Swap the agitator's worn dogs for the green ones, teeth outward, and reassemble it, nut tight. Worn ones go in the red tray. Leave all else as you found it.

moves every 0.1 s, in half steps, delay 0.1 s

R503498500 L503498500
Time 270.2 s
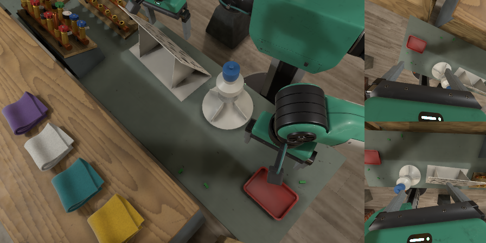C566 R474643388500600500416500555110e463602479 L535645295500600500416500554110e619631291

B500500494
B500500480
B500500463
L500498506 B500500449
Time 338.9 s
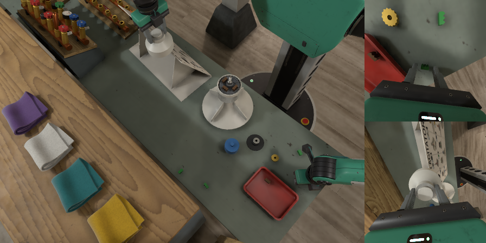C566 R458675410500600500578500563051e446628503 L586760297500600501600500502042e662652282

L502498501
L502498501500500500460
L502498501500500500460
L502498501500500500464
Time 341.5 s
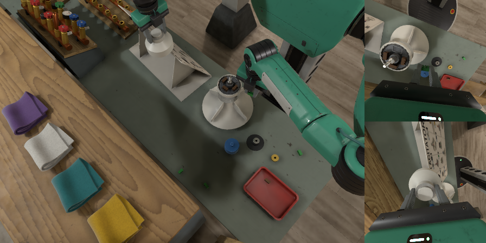C566 R458675411500600500578500563051e446627503 L536703369500600500580500440021e575633286

L454490568500518500500
L467514548502512501500
L480530530502506501500
L494538513
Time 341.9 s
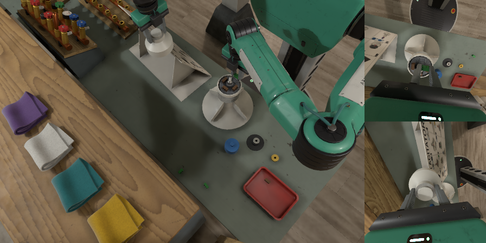C566 R458675411500600500578500563051e446628503 L525701383501600500571499430021e559632297

L501536503
L503522499
hold
hold
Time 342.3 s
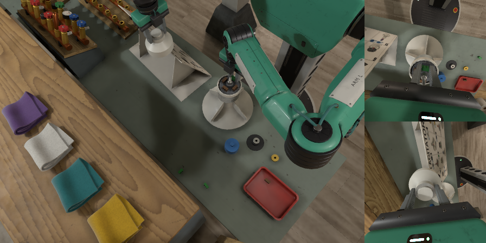C566 R458675411500600500578500563051e446628503 L524708385501600500571500429021e556637299

hold
hold
hold
L506500499
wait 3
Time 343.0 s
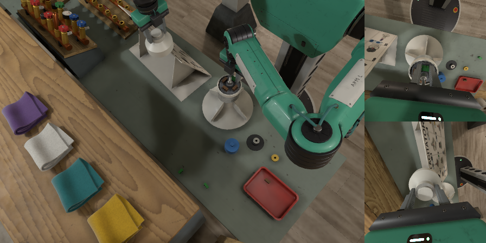C566 R458675411500600500578500563051e446628503 L525708385501600500571500429021e556637299

L504500500
L504504500
L505506503
L503506502
L503506499
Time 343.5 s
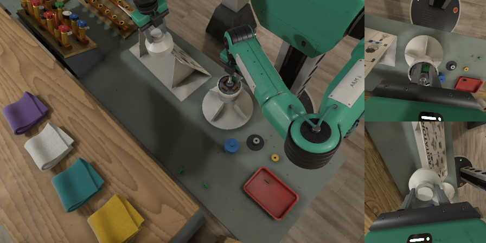C566 R458675411500600500578500563051e446628503 L525709385501600500571500430021e556638299

L503498499
hold
hold
hold
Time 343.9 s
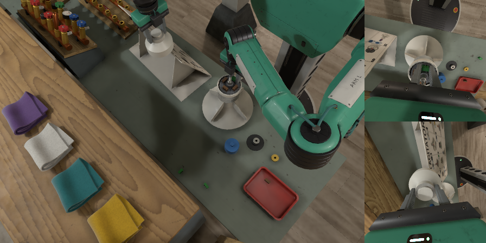C566 R458675411500600500578500563051e446628503 L525709385501600500571500429021e556638299

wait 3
L503500502
L503502502
L502506501
L503508499
hold
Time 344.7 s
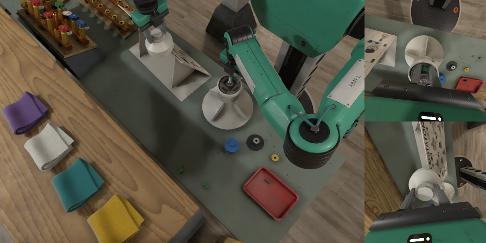C566 R458675411500600500578500563051e446628503 L525710385501600500571500430021e556638299

L503498499
hold
hold
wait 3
L504500500500502500515
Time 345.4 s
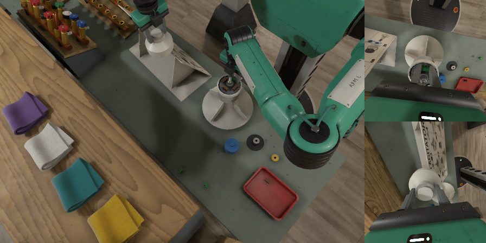C566 R458675411500600500578500563051e446628503 L525710385501600500571500430021e556638299

L504500500500502500512
hold
hold
L501490498
L499472497
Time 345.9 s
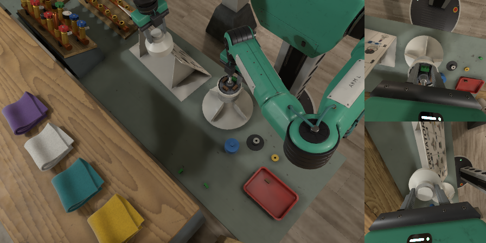C566 R458675411500600500578500563051e446628503 L525710385501600500570499429033e556638299

L494462491
L481468478499498502504
L469480463
L465488458500500500497
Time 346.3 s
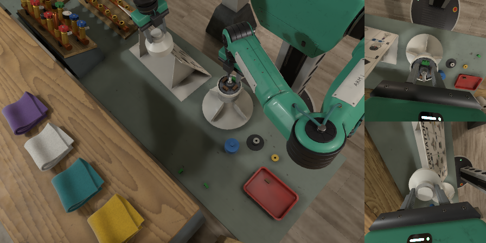C566 R458675411500600500578500563051e446628503 L522704383500600500571500429037e558635298

L471496464
L483510479
L494516494
L500510500
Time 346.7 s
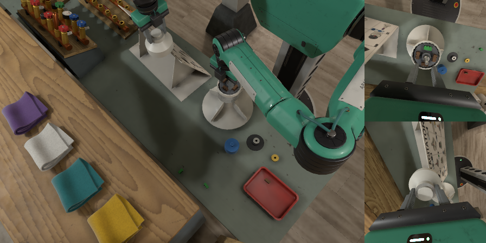C566 R458675411500600500578500563051e446628503 L516704376501600500571499429034e561635295

hold
hold
L504510498502498501500
L504520498
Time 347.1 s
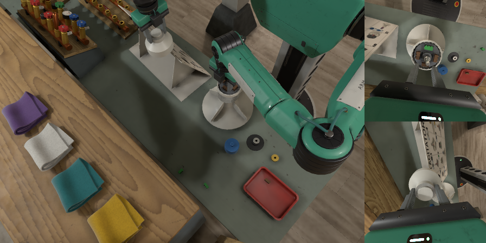C566 R458675411500600500578500563051e446628503 L515705376500600500571499429034e560636295

L503522499
L502518501500500500466
hold
L503502499
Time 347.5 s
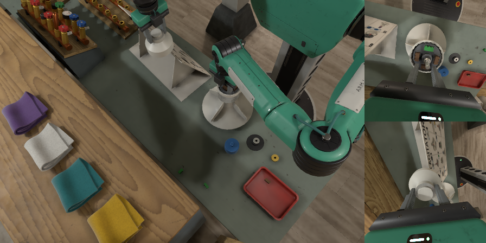C566 R458675411500600500578500563051e446628503 L515710376500600500571500430025e560639295

hold
L503496499
L503474499
L504450498
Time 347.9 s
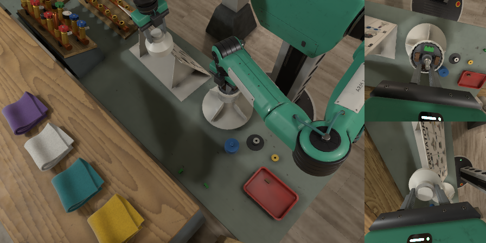C566 R458675411500600500578500563051e446628503 L515709375500600501571500430021e561639295

L509446487
L517458470
L525480443
L534500417
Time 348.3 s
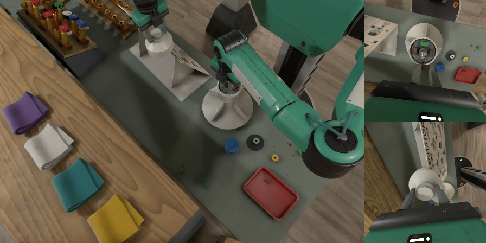C566 R458675411500600500578500563051e446628503 L517700371500600501571500430021e564634293

L540526405e591512447
L541548403e593520453
L540560405
L539564406
